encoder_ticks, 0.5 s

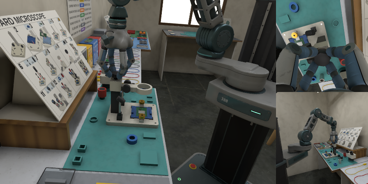R joints 88 -66 26 90 0 64 82, 453 -325 968, 0 0 -100, -25 -97 0, 33, tips 0 -26 156, 26 0 157, 0 26 157, -26 0 157. Torso joints 590. Base. Camera 868 204 1215, -64 -63 -43, -72 69 7
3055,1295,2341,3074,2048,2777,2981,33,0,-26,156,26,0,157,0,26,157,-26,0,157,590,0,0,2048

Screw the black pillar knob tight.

3003,1358,2313,3113,2043,2766,3678,19,0,-17,152,9,0,149,0,9,149,-9,0,150,590,0,0,2048
